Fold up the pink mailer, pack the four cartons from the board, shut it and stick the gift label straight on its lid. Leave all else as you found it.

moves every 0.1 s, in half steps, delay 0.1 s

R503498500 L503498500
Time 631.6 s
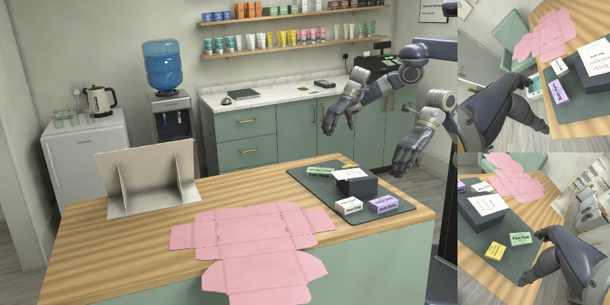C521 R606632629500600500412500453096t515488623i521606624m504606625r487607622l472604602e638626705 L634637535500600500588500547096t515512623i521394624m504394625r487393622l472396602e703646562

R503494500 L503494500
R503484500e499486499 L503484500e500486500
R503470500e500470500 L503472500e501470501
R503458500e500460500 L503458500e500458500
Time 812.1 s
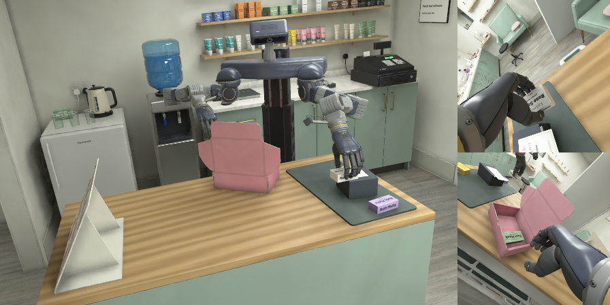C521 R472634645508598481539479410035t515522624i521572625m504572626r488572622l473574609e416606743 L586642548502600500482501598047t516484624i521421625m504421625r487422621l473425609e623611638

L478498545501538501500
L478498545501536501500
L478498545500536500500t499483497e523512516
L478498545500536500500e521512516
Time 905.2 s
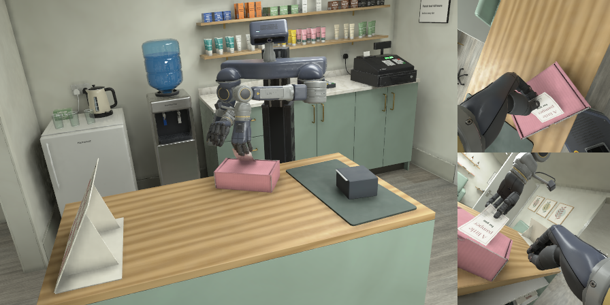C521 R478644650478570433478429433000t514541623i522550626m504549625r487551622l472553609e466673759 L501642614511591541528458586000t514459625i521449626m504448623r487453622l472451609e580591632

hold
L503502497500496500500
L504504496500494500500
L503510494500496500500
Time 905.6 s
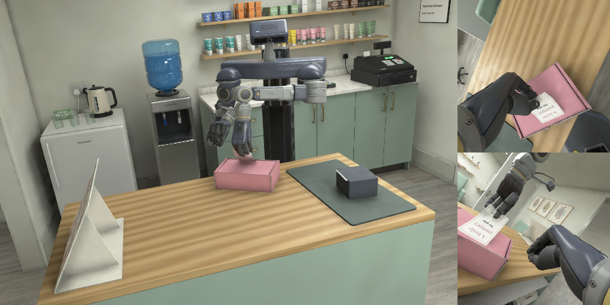C521 R478644650478570433478429433000t514541623i522550626m504549625r487551622l472553609e466673759 L501642613510591541527458587000t514459625i521449626m504448623r487453622l472451609e580591632

L500516492
L498518490
L498518490
L500522494
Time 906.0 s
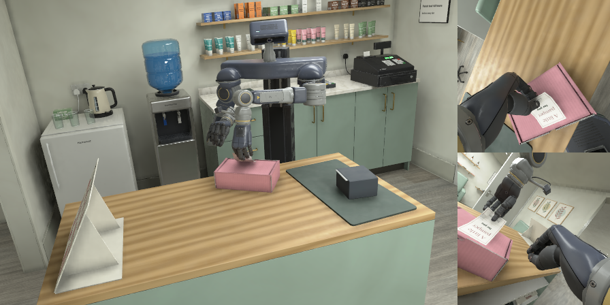C521 R478644650478570433478429433000t514541623i522550626m504549625r487551622l472553609e466673759 L500646611510591541525458587000t514459625i521449626m504448623r487453622l472451609e580593632

L498524496
L500524494
L500522497t503484494
L500514500
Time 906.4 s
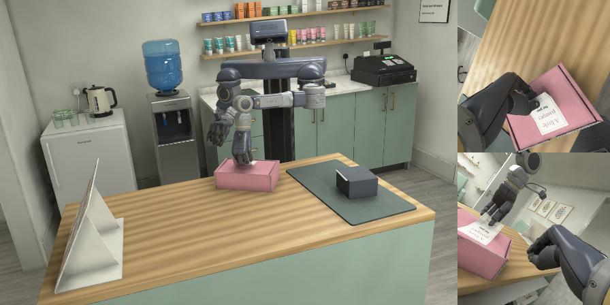C521 R478644650478570433478429433000t514541623i522550626m504549625r487551622l472553609e466673759 L500651609510591541526458587000t514459625i521449626m504448623r487453622l472451609e579596632

hold
L501498501
hold
hold
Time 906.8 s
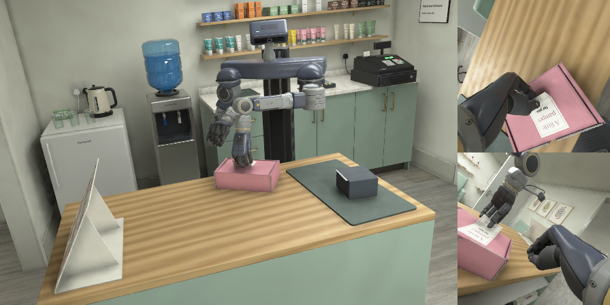C521 R478644650478570433478429433000t514541623i522550626m504549625r487551622l472553609e466673759 L500653609510591541526458587000t514459625i521449626m504448623r487453622l472451609e579597632

hold
R531504474e527520455 Lt504473488i499516493m501508495
R562512446e564536420 Lt506462478i498523488m501512493
R577516435e598534427 Lt507461477e499494501
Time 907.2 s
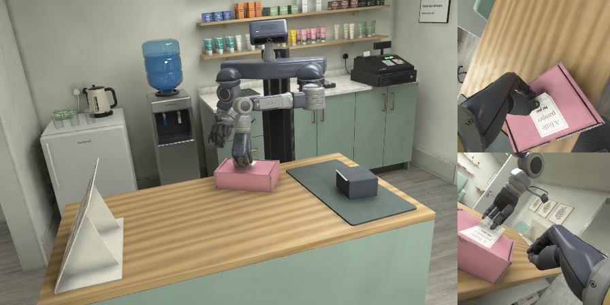C521 R482645646478570432478429433000t514541623i522550626m504549625r487551622l472553609e468675755 L500653609510591541526458587000t514459625i519450625m504449623r487453622l472451609e579597632

R576516437500502500500e629522452 Li500522489m500511494
R576514439e644508469 Lt507462478i498524488
R571514443
R556520453
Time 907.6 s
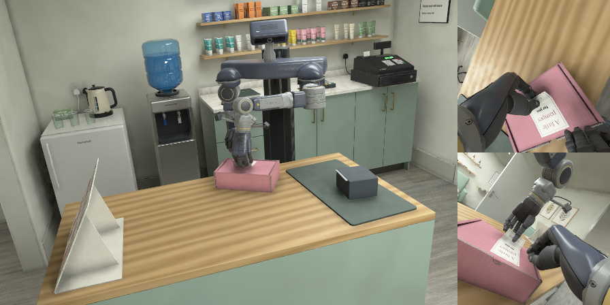C521 R499648632477571433477430433000t514541623i522550626m504549625r487551622l472553609e495680743 L500653609509591541526458587000t515458624i521449626m506448623r487453622l472451609e579596632

R538524467
R519528485
R506528497 Lt505471485i498519491m499509495
R499518501 L500498500t501490497i499506498m500503499
